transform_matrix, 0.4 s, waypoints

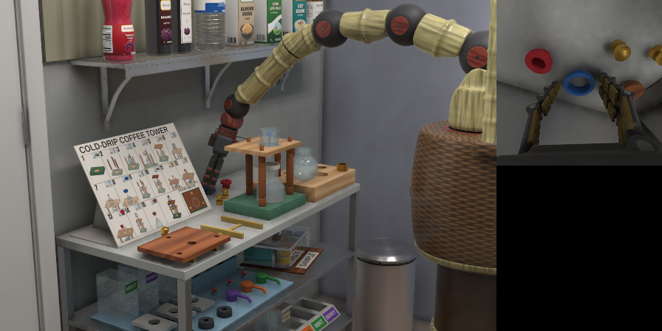R 889 -45 26, 31 13 -94, -39 92 0, 77. Base. Camera -282 1963 657, 44 -87 -24, -89 -45 0
matrix: -0.865 -0.392 0.314 0.889 -0.369 0.920 0.133 -0.045 -0.341 -0.001 -0.940 0.026; gripper: 0.077
base: 0.000 0.000 0.000

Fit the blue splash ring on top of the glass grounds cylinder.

matrix: -0.865 -0.393 0.313 0.889 -0.369 0.920 0.133 -0.046 -0.340 -0.001 -0.940 0.025; gripper: 0.054
